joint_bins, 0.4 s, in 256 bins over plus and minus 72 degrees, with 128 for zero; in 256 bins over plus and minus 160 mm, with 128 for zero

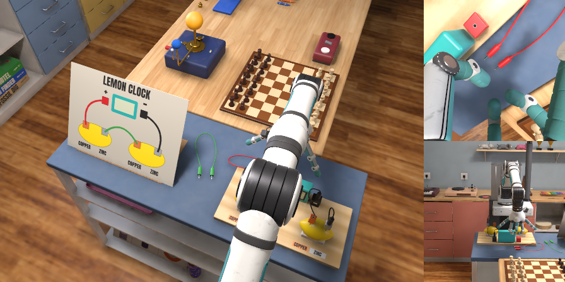R joints -3 43 67 1 76 8, 693 41 110, -12 2 -99, 99 -9 -12, 28, tips 0 -22 133, 113 -37 129, 13 18 133, -13 18 133, -112 -37 129. Torso joints 549. Base. Camera 12 -24 1008, 55 26 -79, 42 -91 0

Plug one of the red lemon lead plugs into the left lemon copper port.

128 129 129 128 127 128 45 128 128 128 128 128 128 128 128 128 128 128 128 128 128 128 128 128 128 128
